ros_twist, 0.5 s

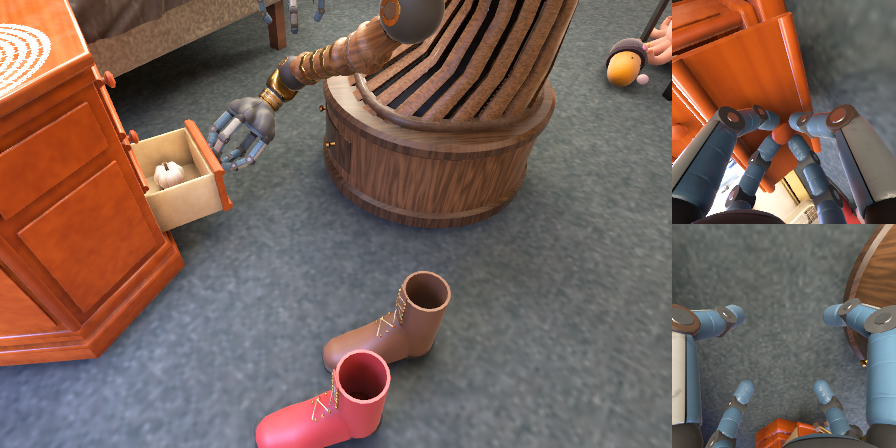R 354 -325 311, 0 0 -100, 0 100 0, 124, tips 0 -72 179, 72 0 179, 0 72 179, -72 0 179. L 573 134 167, 71 49 -50, -17 -57 -80, 23, tips 0 22 178, 22 1 178, 0 -20 177, -20 1 177. Camera 400 989 867, -9 -65 -75, -99 13 1

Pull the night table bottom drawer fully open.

right_twist: {linear: {x: 0.000, y: 0.000, z: 0.000}, angular: {x: 0.00, y: 0.00, z: 0.00}}
right_gripper: {position: 0.125}
right_thumb: {thumb_x: 0.000, thumb_y: 0.000, thumb_z: 0.000}
right_index: {index_x: 0.000, index_y: 0.000, index_z: 0.000}
right_middle: {middle_x: 0.000, middle_y: 0.000, middle_z: 0.000}
right_ring: {ring_x: 0.000, ring_y: 0.000, ring_z: 0.000}
left_twist: {linear: {x: -0.009, y: -0.003, z: 0.000}, angular: {x: 0.00, y: 0.00, z: 0.00}}
left_gripper: {position: 0.006}
left_thumb: {thumb_x: 0.000, thumb_y: 0.005, thumb_z: 0.002}
left_index: {index_x: 0.002, index_y: 0.003, index_z: 0.003}
left_middle: {middle_x: 0.000, middle_y: -0.005, middle_z: 0.005}
left_ring: {ring_x: -0.014, ring_y: -0.002, ring_z: 0.011}
